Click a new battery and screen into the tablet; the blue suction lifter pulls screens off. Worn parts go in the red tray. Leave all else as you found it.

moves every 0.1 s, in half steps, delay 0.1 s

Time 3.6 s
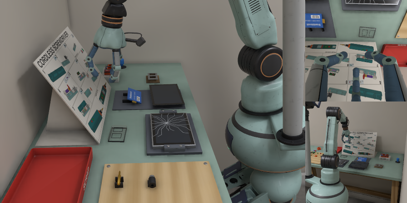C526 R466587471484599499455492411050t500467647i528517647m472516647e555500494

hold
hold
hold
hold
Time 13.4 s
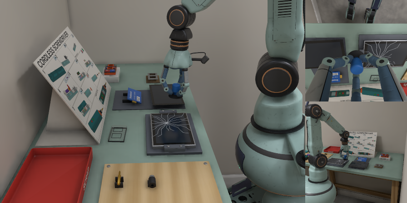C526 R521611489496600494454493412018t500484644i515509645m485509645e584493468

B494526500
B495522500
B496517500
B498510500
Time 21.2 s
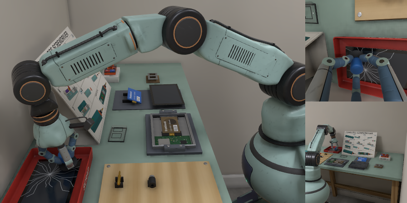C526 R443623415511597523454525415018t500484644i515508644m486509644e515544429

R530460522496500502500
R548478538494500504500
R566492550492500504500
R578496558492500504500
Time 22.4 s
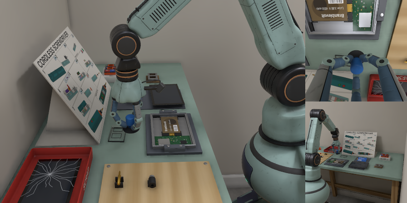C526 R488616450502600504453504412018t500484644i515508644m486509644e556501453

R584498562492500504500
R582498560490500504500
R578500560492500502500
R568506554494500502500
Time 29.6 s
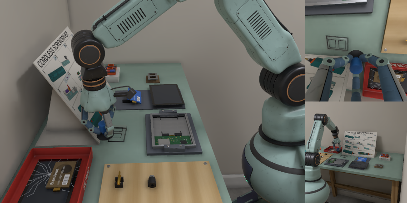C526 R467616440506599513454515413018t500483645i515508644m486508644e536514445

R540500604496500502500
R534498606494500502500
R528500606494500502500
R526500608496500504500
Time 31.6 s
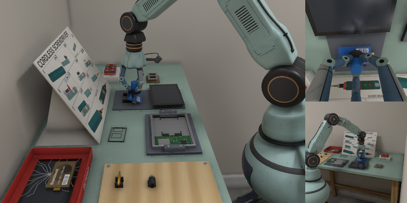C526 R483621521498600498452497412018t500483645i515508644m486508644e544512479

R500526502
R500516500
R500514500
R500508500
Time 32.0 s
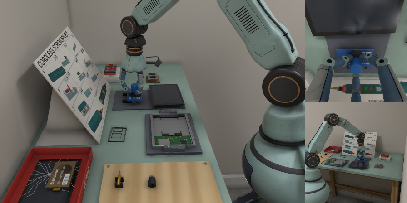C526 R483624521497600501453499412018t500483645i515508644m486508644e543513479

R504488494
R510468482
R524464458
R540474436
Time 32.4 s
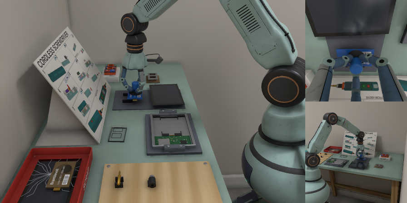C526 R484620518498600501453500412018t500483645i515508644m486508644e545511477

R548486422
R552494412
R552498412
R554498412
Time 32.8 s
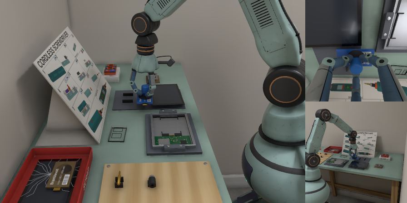C526 R495617501498600502453500412018t500483645i515508644m486508644e555503468

R552498412
R552498412
R552498414
R552500416
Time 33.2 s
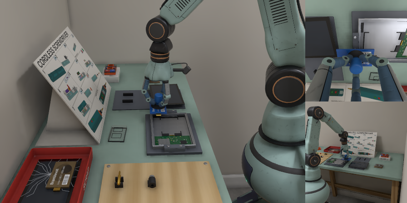C526 R508617479498600502453501412018t500483645i515508644m486508644e570496458

R544502426
R534506442
R522516462
R512524480
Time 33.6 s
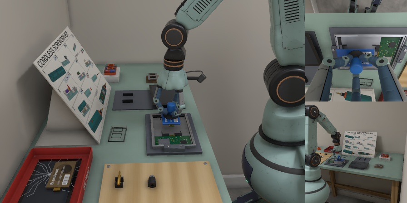C526 R515618467498600502453501412018t500483645i515508644m486508644e576494456

R504518492
R500506498
hold
hold
R494508500504500494500
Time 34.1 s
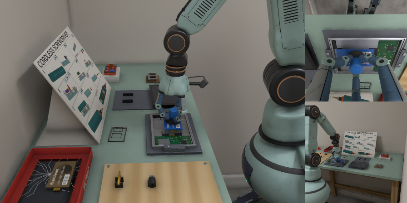C526 R516621465498600501453500412018t500483645i515508644m486508644e575494456

R490516498508500490500
R490514496
R494508496502500498500
R498508498
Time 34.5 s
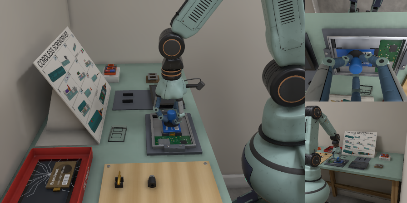C526 R515623465503600505453505412018t500483645i515508644m486508644e570496456

R498508498
hold
hold
R500508498506502500500
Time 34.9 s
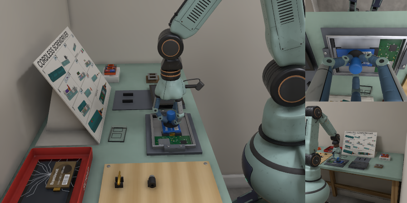C526 R515624465503600504453505412018t500482645i515507644m486507644e569496456

R500510498508502498500i463480468m536480468
R500510494518500494500
R498512490528500490500
R496512488530500486500
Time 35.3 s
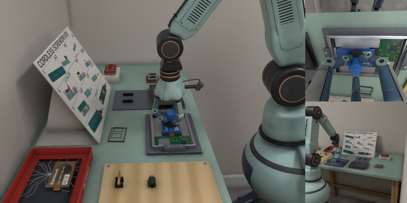C526 R515624465506599512454513412018t500482646i515507643m485507644e567497455

R496512490530502486500t500534477i464481470
R498514490526502488500
R498516492522500490500
R498522494518500494500
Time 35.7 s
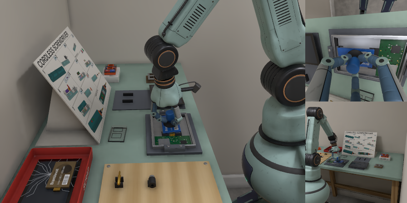C526 R514623463514595526455530416019t500479647i514505642m485505643e562498454

R498524494512500496500i465484473m536483470
R500522496
R502518496506500498500
hold
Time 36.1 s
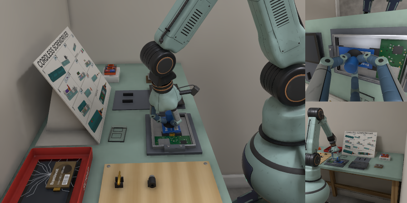C526 R514624463516593532456536418019t500476647i513503640m485503642e558500452

hold
R500528498
R500536498
hold
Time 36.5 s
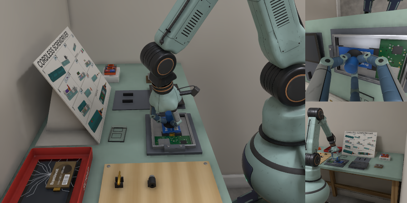C526 R514624463516593534456537418019t500475647i513502640m485502642e558500452

R500532500t500541475i468487477m536487473
hold
hold
R500534500
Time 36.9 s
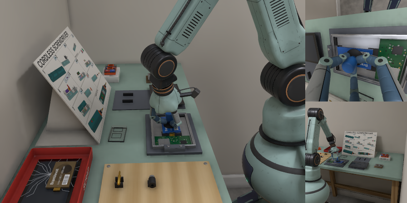C526 R514625462515593534456537419019t500474648i511501638m484500641e557500452

R500536500
hold
Rt500542474i471488481m536489477
hold
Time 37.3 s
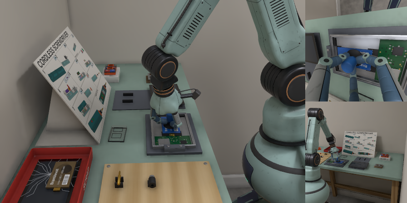C526 R514626462515593534455537419020t500473648i510501637m484499639e557500452

hold
R498508502
R496482504
R496464516496500496500i471487479m536488475
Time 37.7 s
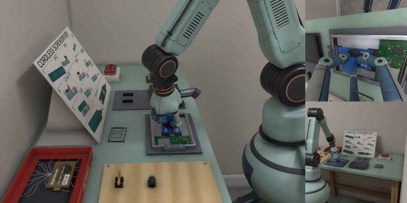C526 R514625462515593534456537419018t500475647i509503639m484502642e558500452

R500454532492500500500t500537477i471483477m537483469
R504462562488498506500t500535478m538481467
R502478590486498508500
R500490606484498508500
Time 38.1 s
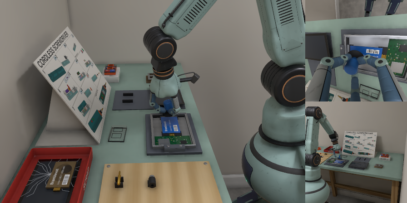C526 R514617475512596526455529415017t500478647i509505639m483505644e568496456

R500496614484496508500
R502498614484496508500m538481466
R502500614484498508500
R500500614486498510500
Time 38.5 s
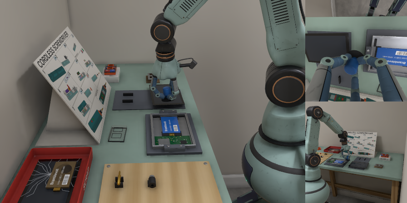C526 R513616498506599513456514411017t500478647i509505639m483505644e567497461

R502502614486498510500
R502506598488498508500t500535479i471483477m538480465
R502512580490498506500
R500522554492498504500
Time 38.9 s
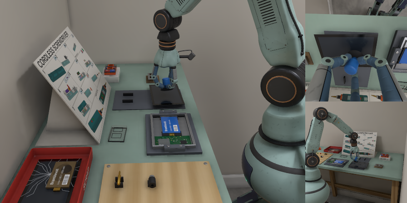C526 R513617518500600503456503410017t500478647i509505639m483505644e563499468

R500530530494498504500
R500520512
Rt500534479m538480463
R500500498
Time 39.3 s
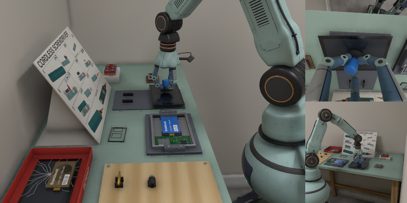C526 R513621524498600499457498410017t500478647i509505639m483505644e559503475

hold
R500502500
R498506502500500498500
R498510502502500496500t500527486i477487484m531483474
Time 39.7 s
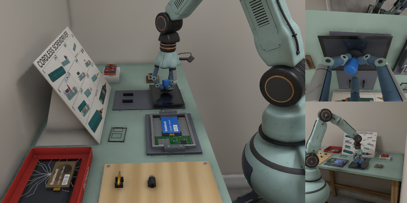C526 R513622524498600500457499410017t500478647i509505639m483504644e558503475

R498508502t500510497i491495496m512493494
R500506500500502498500t500499500i500500501m499500500
Rt500498499i502502501m498502500
Rt500497499i504502501m497503500
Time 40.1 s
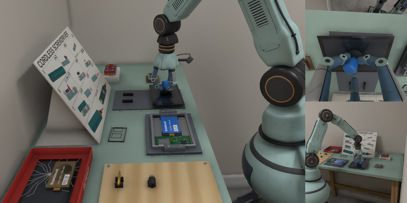C526 R513623524500600500457500410021t500475648i509506640m481504644e557503476

R500502500t500496499i510506504m494507501
Rt500496499i515508506m494508502
Rt500498500i512507505m496506502
Ri506503502
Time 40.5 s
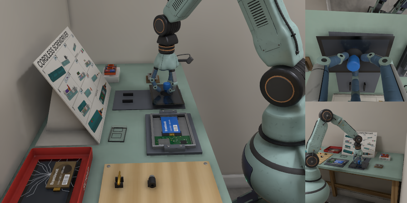C526 R513623524500600500457500410040t500470647i523513646m476513646e557504476

Rt500501500i502501501m499502501
hold
Rm500501500
hold
Rt500504500i497498500m503498500
R504500506t500509497i489494496m512493496
R508500510t500504500i496498500m504498500
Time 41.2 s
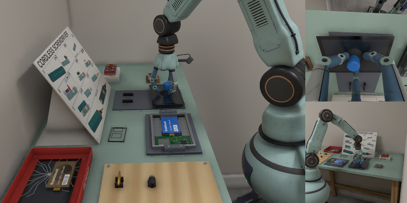C526 R513623524500600500457500410038t500473647i523513646m477513647e557504476

R506500508t500504501i497499501m503498501
Ri499500502m501499502
Rt500504500i497498500
Rt500512495i486491493m515492493
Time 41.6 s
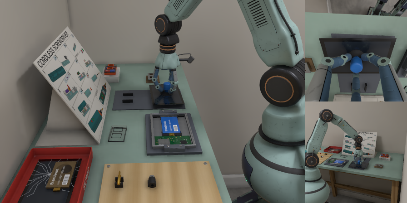C526 R514623525500600500457500410027t500479647i519511647m482510647e557504477

Rt500520490i476486485m525486484
Rt500521488i474485482m527485481
Rt500529481i464480470m535480469
Rt500530480i463479467m537479467
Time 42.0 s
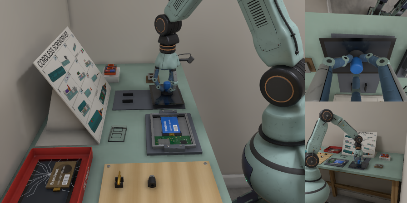C526 R514623525500600500457500410018t500484644i515509645m485508645e557504477

Ri463479467m537479467
hold
hold
R498504500494500502500
R496508500490500502500
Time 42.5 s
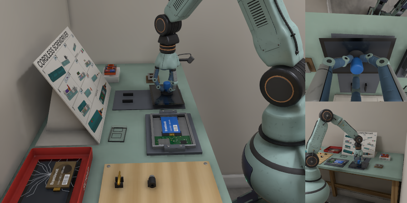C526 R514624525500600498457498410018t500484644i515509645m485508645e557504477

R498510500
R500510500
hold
R502504498
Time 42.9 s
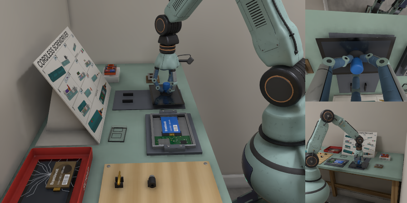C526 R514624525499600496457496410018t500484644i515509645m485508645e556505478

R502484492
R502464480
R502460454
R504472426500502500500
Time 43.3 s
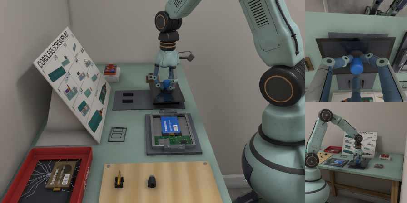C526 R514620522499600496457496410018t500484644i515509645m485508645e559503476

R506486408
R506496400
R506500398498502500500
R506498398
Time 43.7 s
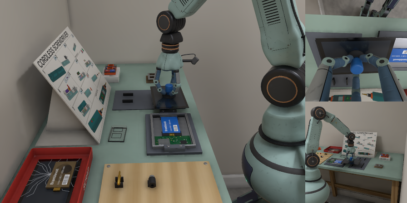C526 R515617499499600496455496411018t500484644i515509645m485508645e567497463

R506498398498502500500
R506498398
R506500398498502500500
R506500402
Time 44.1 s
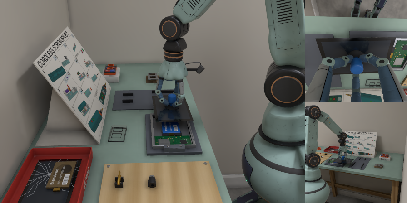C526 R517617477499600496454496411018t500484644i515509645m485508645e575494456

R504500416
R502500432498502500500
R502504450
R502508466
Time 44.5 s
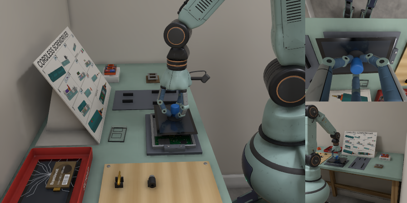C526 R518618462499600496453496412018t500484644i515509645m485508645e579494455

R500508482
Rm538480466
hold
hold
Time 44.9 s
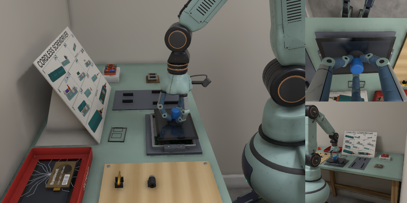C526 R518619460499600496453496412018t500484644i515509645m485508645e578494455

R492512500502500496500
R486524500504502492500
R488522500504502492500
R496512498
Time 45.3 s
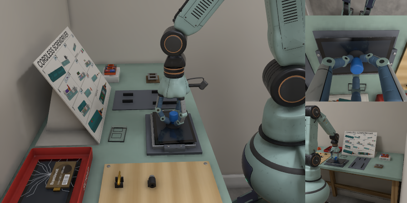C526 R516623460504600498452500412018t500484644i515509645m486508645e571495456

R502504496502500498500
R502504496
R496504498
R492502500
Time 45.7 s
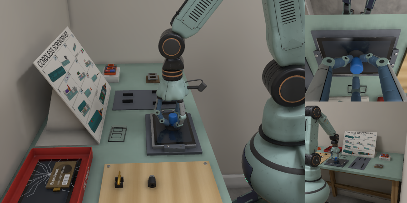C526 R516623459504600498452500412018t500483644i515509645m486508644e570496456

Rt500529481i463478466m537481467
hold
hold
R500502496510498492500
R498502492520498488500
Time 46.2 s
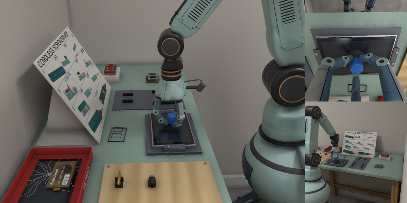C526 R515623459504600499452501412018t500483644i515509645m486508644e570496456

R496502488528500486500
R496504488530500484500t500531479i463479466m537482468
R496506486532498486500
R496510486530498490500i464481469m537483470
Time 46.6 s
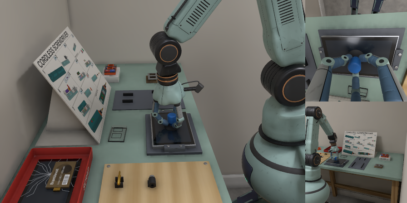C526 R515623458512598518453522414019t500480646i515507644m486506644e564498453

R496516488524498492500t500535477i464482471m536484472
R498522492516500492500i464482470m536482469
R498522496
hold
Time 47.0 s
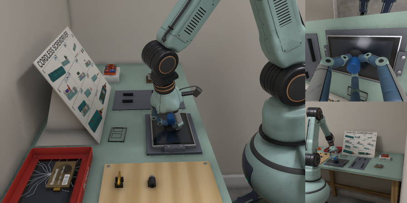C526 R514623457516594531455535418018t500479646i514505642m485503643e559499451

hold
R500496498
R500472500
R496454512498500500500
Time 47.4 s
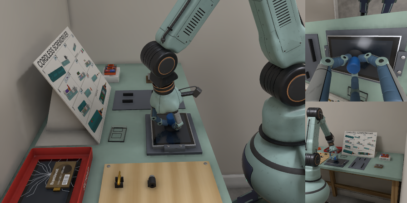C526 R514622457516594531455535418018t500481645i514506643m486505643e560499451

R490448528496502504500
R480462556494506508500t500532479i464481469
R470478580492508510500
R464490594490508510500
